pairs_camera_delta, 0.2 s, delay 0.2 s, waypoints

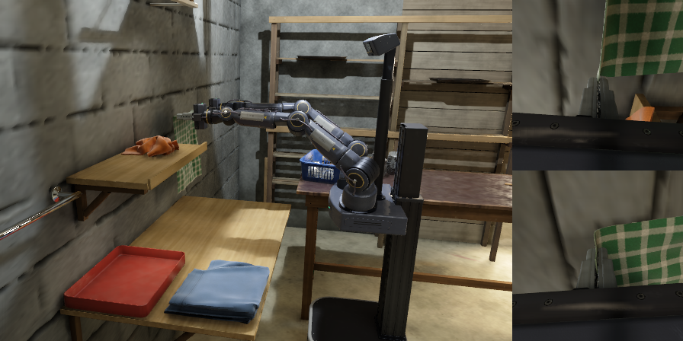R -303 -308 2051, -99 -1 17, 3 96 26, 2. L -343 -243 1815, -98 -2 17, 3 97 26, 2. Base. Camera 770, 2 -96 -27

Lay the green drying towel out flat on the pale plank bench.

R: position x=-1 y=+48 z=+14 rotation rx=+0.0 ry=+0.1 rz=-0.1 grip=-2 | L: position x=-1 y=+48 z=+14 rotation rx=+0.1 ry=-0.1 rz=-0.1 grip=-2 | base forward=+0 left=+0 turn_left=+0.0
